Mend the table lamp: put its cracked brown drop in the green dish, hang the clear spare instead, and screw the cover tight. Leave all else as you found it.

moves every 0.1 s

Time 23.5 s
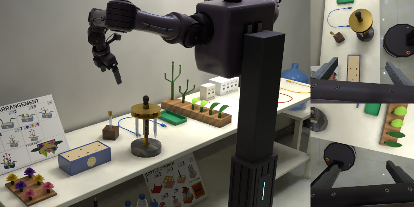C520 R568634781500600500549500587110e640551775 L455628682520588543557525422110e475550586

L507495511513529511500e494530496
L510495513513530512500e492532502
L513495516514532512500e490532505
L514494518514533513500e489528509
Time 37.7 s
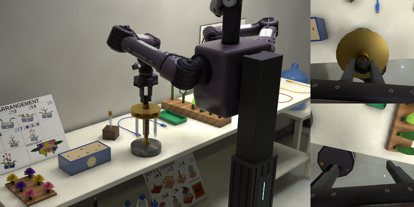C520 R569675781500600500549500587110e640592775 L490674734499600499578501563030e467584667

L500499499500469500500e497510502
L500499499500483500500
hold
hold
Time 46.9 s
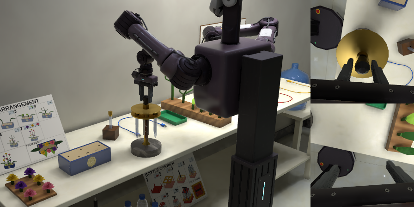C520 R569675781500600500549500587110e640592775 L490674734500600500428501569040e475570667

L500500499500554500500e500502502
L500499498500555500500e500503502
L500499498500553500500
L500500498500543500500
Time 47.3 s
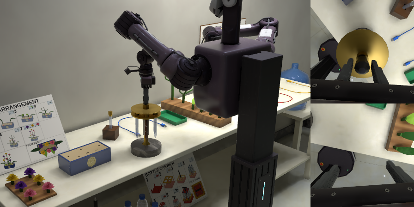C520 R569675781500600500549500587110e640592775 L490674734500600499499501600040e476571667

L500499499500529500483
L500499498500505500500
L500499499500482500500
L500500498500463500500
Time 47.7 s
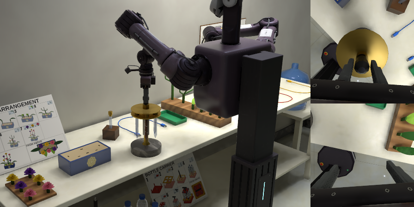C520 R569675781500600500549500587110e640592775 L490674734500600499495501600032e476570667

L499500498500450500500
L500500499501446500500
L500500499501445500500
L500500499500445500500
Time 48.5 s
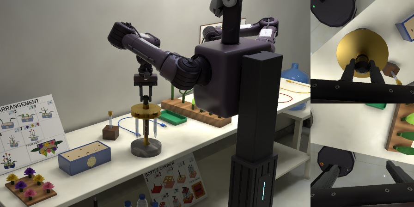C520 R569675781500600500549500587110e640592775 L490674734501600500400501499031e469581666

L500500498500445500500e499503501
L500500498500446500500
L500500499500446501500e502497502
L500500499500445500500
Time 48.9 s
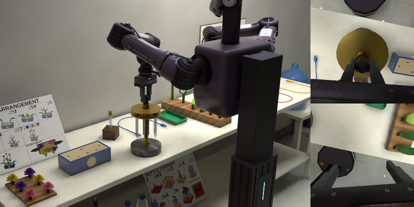C520 R569675781500600500549500587110e640592775 L489674734500600501442501419031e468582666

L500500499500445500500e502499503
L500500499500445500500e503498503
L500500499500446500500e501501503
L500500499500445500500e501501503
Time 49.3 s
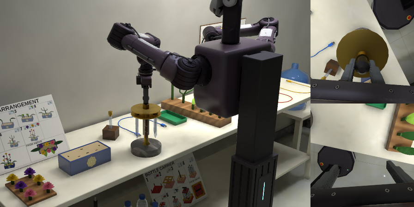C520 R569675781500600500549500587110e640592775 L489674734500600501521501402031e468581666

L501500499500445500500e502500504
L501500499500446500500e503499504
L500500499500446500500
L500500499500445500500e502500503
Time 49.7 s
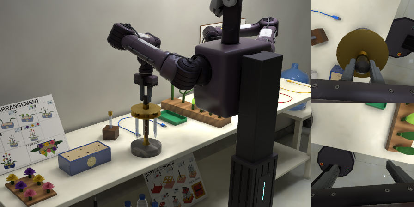C520 R569675781500600500549500587110e640592775 L489674734499600500586501449031e468582666

L500500499500445499500
L500500499500445500500e502500503
L500500499500445500500e502498503
L500500499500446499500
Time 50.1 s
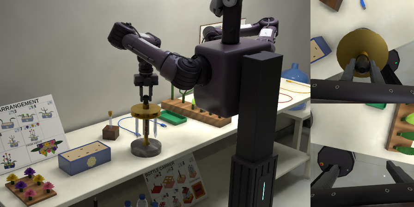C520 R569675781500600500549500587110e640592775 L490674734499600500595501530031e469581666

L500500499500447500500e497509502
L500500499500457500500
L500500499500469499500e495513501
L500500499500483500500
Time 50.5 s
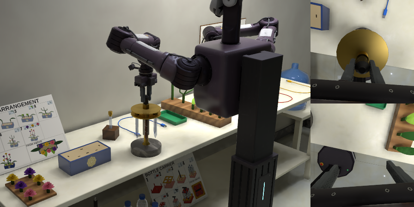C520 R569675781500600500549500587110e640592775 L490674734500600499564501577031e467585666

hold
hold
L500500499500512500510e503494501
L500500499500525500500e506488501
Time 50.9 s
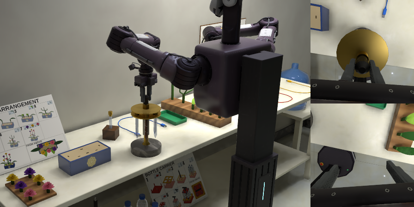C520 R569675781500600500549500587110e640592775 L490674734500600499571501570031e467585666

L500500499500539500500
L500500499500549500500e506490502
L500499499500554500500
L500499498500555500500
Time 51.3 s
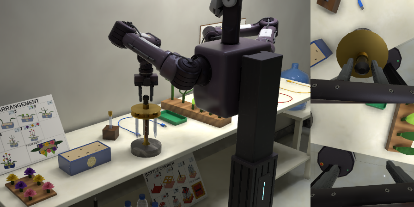C520 R569675781500600500549500587110e640592775 L490674734499600499599501514041e469580667

L500499498500554500500
L500499498500554500500
L500499499500555500500
L500500499500555499500e507488501
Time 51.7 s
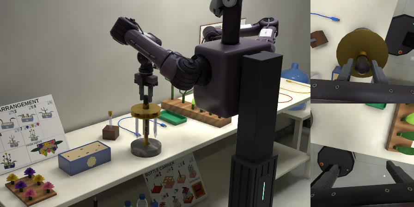C520 R569675781500600500549500587110e640592775 L490674734499600500577500436041e471576667

L500500499500555499500
L500499498501554500500
L500499498501554500500
L500499498500555500500e504496502
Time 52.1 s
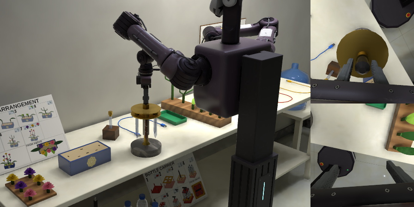C520 R569675781500600500549500587110e640592775 L490674734500600500495500400041e475571667

L500500498500555500500
L500500499501554500500e500501502
L500499499501554500500e499502501
L500499498500555500500e498504502
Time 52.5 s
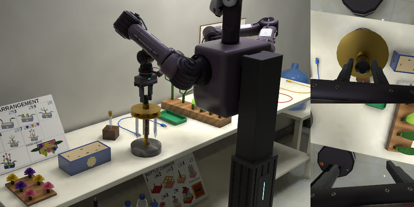C520 R569675781500600500549500587110e640592775 L490674734500600500423500437041e475571667

L500499498500555500500
L500500499500554500500e501501502
L500500498500554500500e500502502
L500499498500554500500e499503501
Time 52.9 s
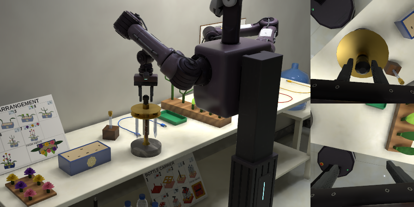C520 R569675781500600500549500587110e640592775 L490674734500600500401500514041e475571667

L499499498501555500500
L500500499500555500500e501500502
L500499499500555500500e499503503
L500500499500554500500
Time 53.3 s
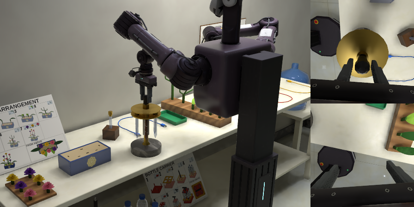C520 R569675781500600500549500587110e640592775 L490674734500600500436500577041e475571667

L500499498500554500500e501500502
L501499498500553500500
L500500498500543500500e503499503
L500499499500529500483
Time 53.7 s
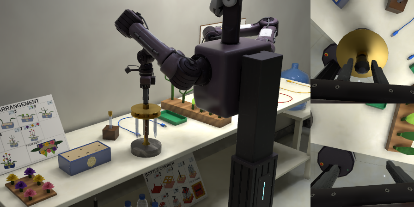C520 R569675781500600500549500587110e640592775 L490674734500600500511500599041e476569667

L500500498500505499500
L499499498500482500500
L499499499500462500500
L500500499500451500500
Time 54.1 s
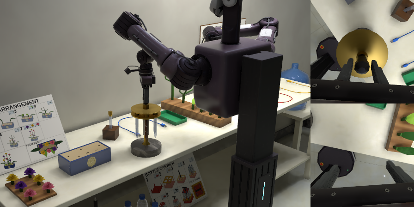C520 R569675781500600500549500587110e640592775 L489674734500600500476501597041e475571667

L500500498500447500500
L500499498500445500500
L500499499500445500500e494511501
L500499499500446500500
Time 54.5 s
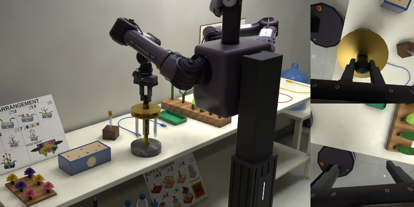C520 R569675781500600500549500587110e640592775 L490674734501600500412501548031e471577666

L500499499500446500500
L500499499500445500500
L500499499500445501490e496510502
L500499499500445501500e501500502
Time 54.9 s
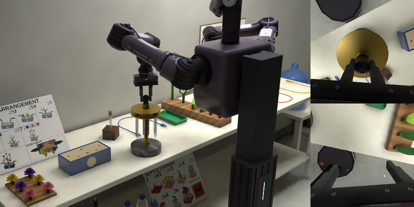C520 R569675781500600500549500587110e640592775 L490674734501600500405501467031e468582666

L500499499500446500500
L500499499500446500500e502498502
L500499499500445500500
L500499499500445500500e502499503
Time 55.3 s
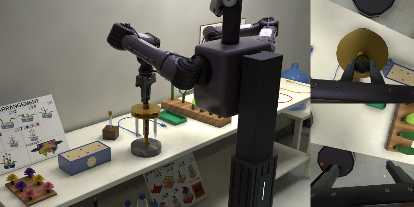C520 R569675781500600500549500587110e640592775 L490674734500600501460501408030e468582666

L500499499500445500500e503498503
L500499499500446500500e502501504
L500499499500446500500e502500503
L500499499500445500500e502500504
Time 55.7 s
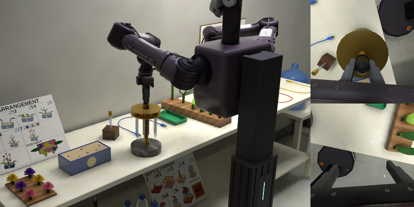C520 R569675781500600500549500587110e640592775 L490674734500600501540501409030e468581666

L500499499499445500500e503498504
L500499499500445500500
L500499499500445500500e502500503
L500499499500446499500e502499503
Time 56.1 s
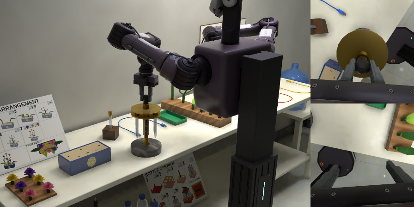C520 R569675781500600500549500587110e640592775 L490674734499600500595501468030e469581666

L500499499500446500500e502499503
L500499499500445500500e501501503
L500499499500445499500
L500499499500447500500e497509502
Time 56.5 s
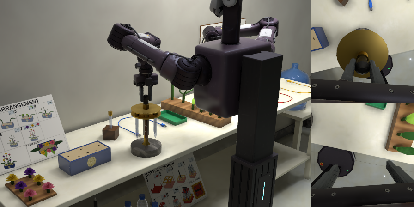C520 R569675781500600500549500587110e640592775 L490673734499600499587501549030e468582666

L500499499500457500500
L500499499500469499500e495512500
L500499499500484500500
L500499499500495500500
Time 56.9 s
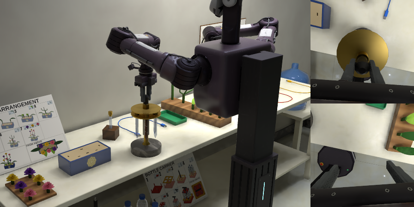C520 R569675781500600500549500587110e640592775 L490673734500600499563501578030e467586667

hold
hold
L500499499500512500510e503493501
L500499499500525500500e506488502
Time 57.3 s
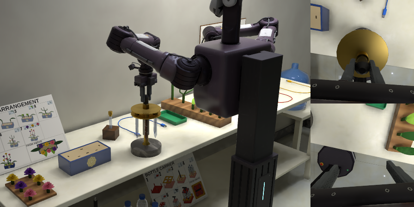C520 R569675781500600500549500587110e640592775 L490673734500600499571501570030e467585666

L500499499500539500500
L500499499500550500500e506489501
L500499499500554500500
L500500498500554500500e506489502
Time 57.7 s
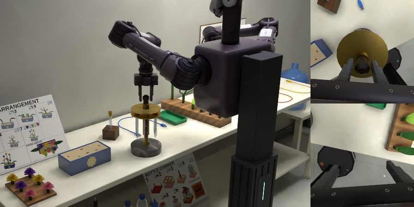C520 R569675781500600500549500587110e640592775 L489673734499600500600501504040e470580667

L501500497500555500500
L500499498500555500500
L500499498500554500500
L500499499500554500500
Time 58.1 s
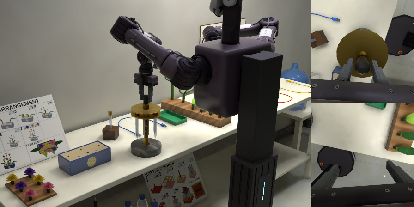C520 R569675781500600500549500587110e640592775 L490673734499600500577500436040e472575667

L500500499500555500500
L500500498500555500500e509488502
L500499498500555500500
L500499498500554500500e505495501
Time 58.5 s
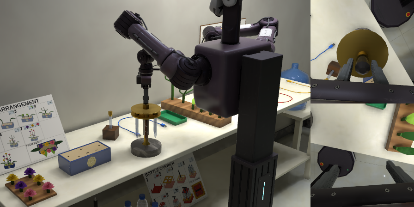C520 R569675781500600500549500587110e640592775 L490673734499600500494500400040e475570667

L500499498500554499500e500502501
L500499499501554499500e498504501
L499499499501555500500e499501501
L500500498500555500500e499503502
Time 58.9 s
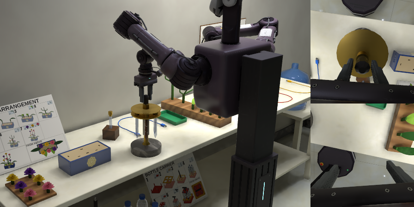C520 R569675781500600500549500587110e640592775 L489673734500600500422500437040e475570666

L500499498500555500500
L500499499500554500500e500501502
L500499499501554500500
L500500498501555500500e499503502
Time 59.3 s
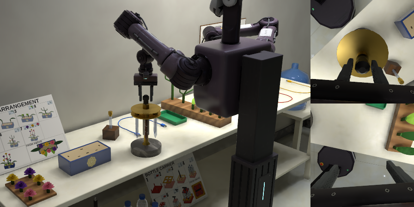C520 R569675781500600500549500587110e640592775 L490673734500600500401500514040e475570667

L500500498500555500500
L500500498500554500500e501502503
L500499499500554500500e499504502
L500499499500555500500
